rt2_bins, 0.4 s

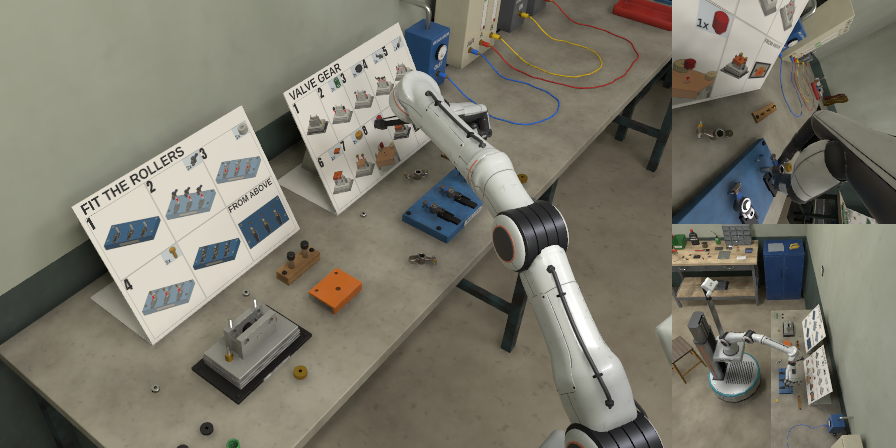R 665 -450 77, -41 -19 -89, 34 -94 5, 4, tips 20 48 177, 22 82 178, 10 64 91, -14 60 81, -31 59 73. Base. Camera -51 740 1099, 51 -54 -67, -72 -69 0

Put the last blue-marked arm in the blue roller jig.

0 128 128 127 128 128 126 255 128 125 129 128 130 128 128 127 131 128 127 131 128 127 130 128 128 128
